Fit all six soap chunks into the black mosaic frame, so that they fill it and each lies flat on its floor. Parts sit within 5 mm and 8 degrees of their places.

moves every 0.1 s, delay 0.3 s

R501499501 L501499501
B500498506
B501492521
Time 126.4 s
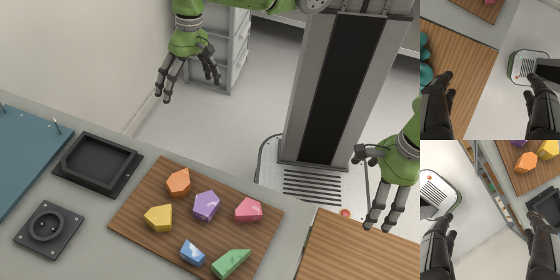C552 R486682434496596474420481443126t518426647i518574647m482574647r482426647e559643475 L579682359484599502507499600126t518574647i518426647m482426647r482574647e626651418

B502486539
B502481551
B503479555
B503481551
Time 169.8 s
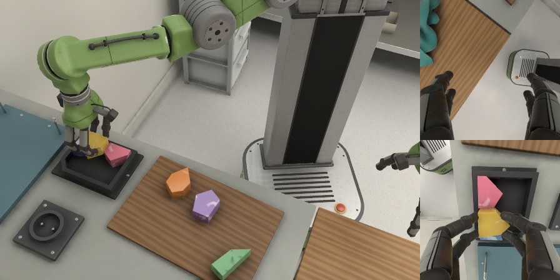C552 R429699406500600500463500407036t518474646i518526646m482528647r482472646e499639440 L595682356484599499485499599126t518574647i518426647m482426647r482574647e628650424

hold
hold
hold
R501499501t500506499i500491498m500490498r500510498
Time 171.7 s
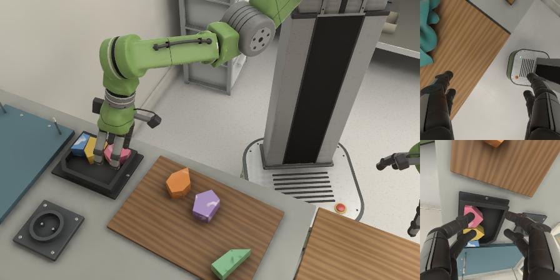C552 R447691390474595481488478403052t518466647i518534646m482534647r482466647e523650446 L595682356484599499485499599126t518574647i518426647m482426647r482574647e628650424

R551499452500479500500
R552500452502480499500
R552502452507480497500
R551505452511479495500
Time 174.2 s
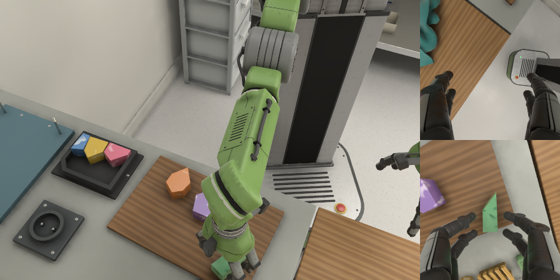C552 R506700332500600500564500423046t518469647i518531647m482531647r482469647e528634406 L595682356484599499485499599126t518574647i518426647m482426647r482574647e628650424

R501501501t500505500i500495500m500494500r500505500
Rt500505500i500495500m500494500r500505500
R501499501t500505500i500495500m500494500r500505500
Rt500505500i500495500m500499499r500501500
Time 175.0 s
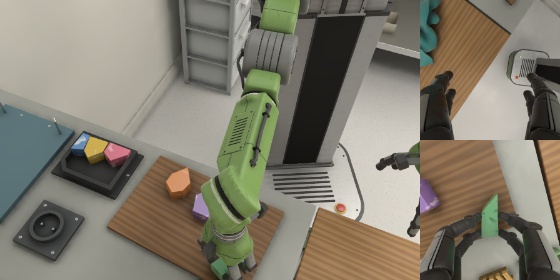C552 R506704332500600500563500423026t518479647i518521647m482522647r482476647e528635406 L595682356484599499485499599126t518574647i518426647m482426647r482574647e628650424

R501478502499500500500i500482493r500520493
R499472503497499501500t500513495i500483493
R492471509492498503500m500480492
R483472518488497505500
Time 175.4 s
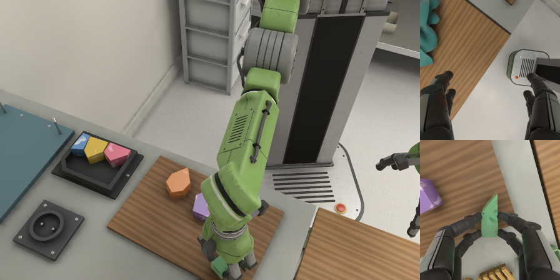C552 R506700332500600499563500423023t518480646i518520646m482520647r482478647e528635406 L595682356484599499485499599126t518574647i518426647m482426647r482574647e628650424

R470477530485495507500
R458484538484493510500
R450492544487492513500
R447498546491492514500
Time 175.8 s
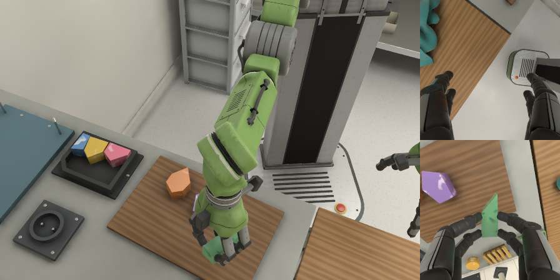C552 R498687338493598482567491427023t518480646i518519646m482520647r482478647e529640421 L595682356484599499485499599126t518574647i518426647m482426647r482574647e628650424

R446500546497492512500
R446501545504493509500
R445503544511493505500
R444506544516492500500
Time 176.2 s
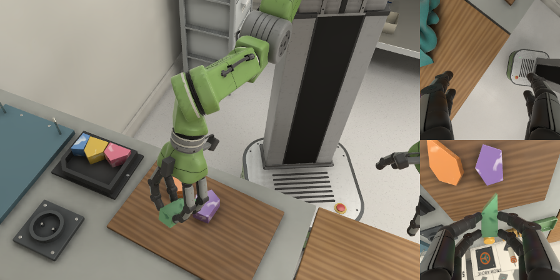C552 R478685355480592467576493436023t518480646i518519646m482520647r482478647e530648437 L595682356484599499485499599126t518574647i518426647m482426647r482574647e628650424

R446509542517492494500
R451512539517493490500
R462513530515494489500
R475511520511496490500
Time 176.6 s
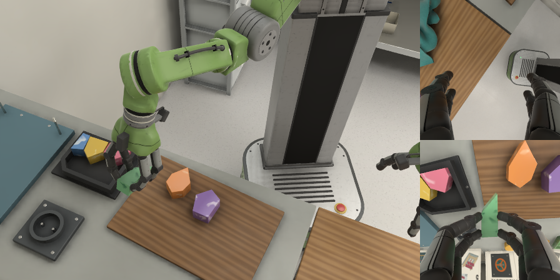C552 R452688377483597483584505447023t518480646i518519646m482520647r482478647e518646438 L595682356484599499485499599126t518574647i518426647m482426647r482574647e628650424

R488508511507498493500
R498505504503500497500
R502502502501500499500
hold
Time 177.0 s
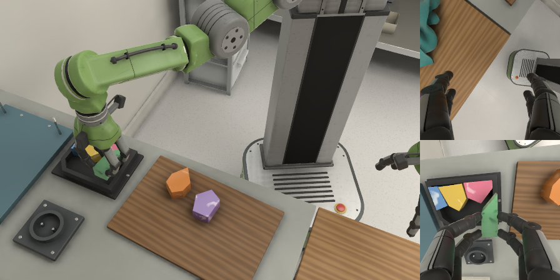C552 R440693386498600498588501453023t518480646i518519646m482520647r482478647e505639433 L594682356484599499485499599126t518574647i518426647m482426647r482574647e628650424

R501499501500500501500
hold
hold
hold
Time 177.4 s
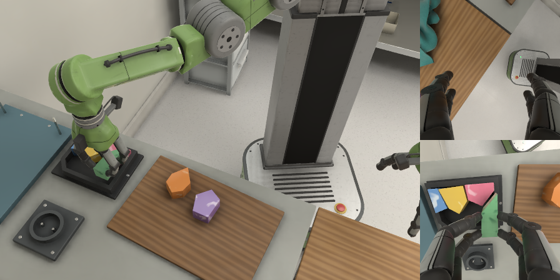C552 R440695387500600500588500453023t518480646i518519646m482520647r482478647e503638432 L595682356484599499485499599126t518574647i518426647m482426647r482574647e628651424

hold
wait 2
R500500501500499499500
R500502501499497499500
R500503501
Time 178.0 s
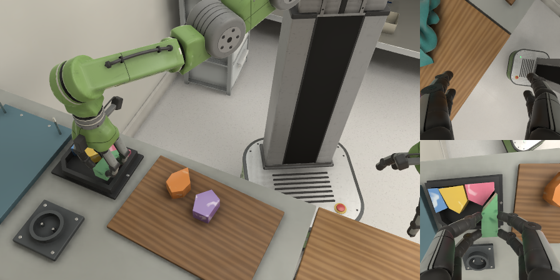C552 R440695387500600500588500453023t518480646i518519646m482520647r482478647e503638432 L595682356484599499485499599126t518574647i518426647m482426647r482574647e628650424

R501504502
R501504502
R500505503
R500505503
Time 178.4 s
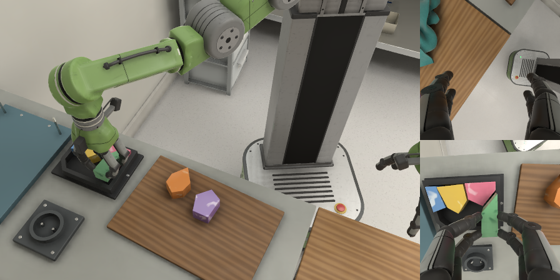C552 R440696387501600499590499456023t518480646i518519646m482520647r482478647e502638432 L595682356484599499485499599126t518574647i518426647m482426647r482574647e628650424

R501505502
R502507500
R502508498
R502506499
